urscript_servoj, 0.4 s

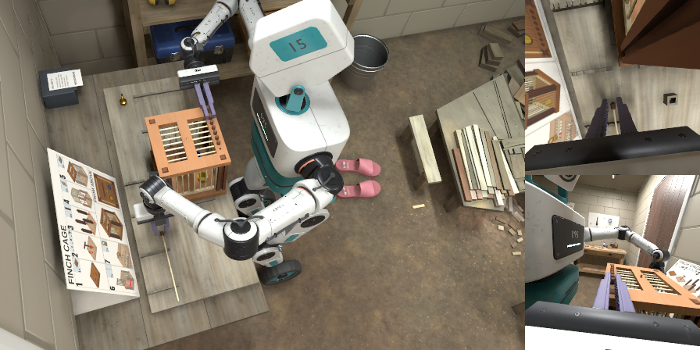R joints 108 96 -118 136 -9 48 87, 279 -114 1118, 1 100 -7, 100 -1 -1, 11. L joints 104 24 -116 87 -77 75 148, 503 136 899, 0 7 -100, -100 1 0, 21. Torso joints 360. Base. Camera 542 706 2328, -26 -41 -87, -94 32 12
servoj([1.8801, 1.6806, -2.0586, 2.3763, -0.1616, 0.8444, 1.5099]) # right
rq_move(234) # right
servoj([1.8168, 0.4132, -2.0171, 1.5141, -1.3526, 1.3102, 2.5820]) # left
rq_move(214) # left
set_torso([0.360])
set_base([0.000, 0.000, 0.0000])

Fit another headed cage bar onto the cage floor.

servoj([1.8797, 1.6803, -2.0593, 2.3758, -0.1628, 0.8445, 1.5097]) # right
rq_move(255) # right
servoj([1.8066, 0.4112, -2.0216, 1.5124, -1.3604, 1.3001, 2.5839]) # left
